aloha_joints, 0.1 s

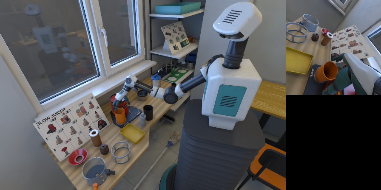R joints 43 -4 68 24 -84 -45, 623 -110 165, 1 1 -100, 64 77 1, 96, tips 16 -12 123, 24 105 124, 7 106 126, -10 40 65, -21 39 59. Torso joints 399. Base. Camera 146 667 884, 30 -77 -57, -94 -33 -5
[0.750, -0.077, 1.192, 0.417, -1.466, -0.788, 1.00, 0.016, -0.012, 0.123, 0.024, 0.105, 0.124, 0.007, 0.106, 0.126, -0.010, 0.040, 0.065, -0.021, 0.039, 0.059, 0.399, 0.000, 0.000, 0.000]

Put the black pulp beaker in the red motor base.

[0.557, -0.049, 1.512, 0.357, -1.535, -0.620, 1.00, 0.016, -0.012, 0.124, 0.023, 0.106, 0.124, 0.007, 0.107, 0.126, -0.010, 0.040, 0.065, -0.021, 0.039, 0.059, 0.399, 0.000, 0.000, 0.001]
